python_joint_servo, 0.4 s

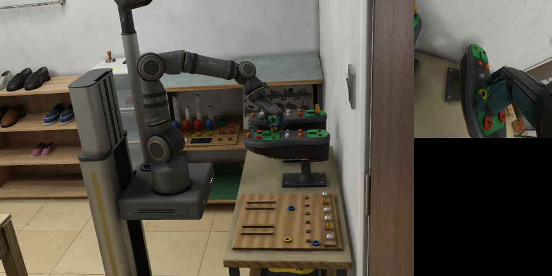R joints 20 -12 40 118 -31 55 75, 422 64 177, 2 -2 -100, 77 -64 2, 7, tips 15 25 90, 15 52 92, 5 37 56. Torso joints 406. Base. Camera 515 -1448 790, -20 90 -38, 98 17 -11
arm.servo_j([0.346, -0.214, 0.698, 2.062, -0.541, 0.963, 1.310])
arm.gripper.move(0.007)
arm.move_thumb(0.015, 0.025, 0.090)
arm.move_index(0.015, 0.052, 0.092)
arm.move_middle(0.005, 0.037, 0.056)
torso.move(0.406)
base.move(0.000, 0.000, 0.000)

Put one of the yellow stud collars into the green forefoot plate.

arm.servo_j([0.345, -0.213, 0.702, 2.068, -0.545, 0.959, 1.319])
arm.gripper.move(0.003)
arm.move_thumb(0.016, 0.027, 0.089)
arm.move_index(0.015, 0.049, 0.091)
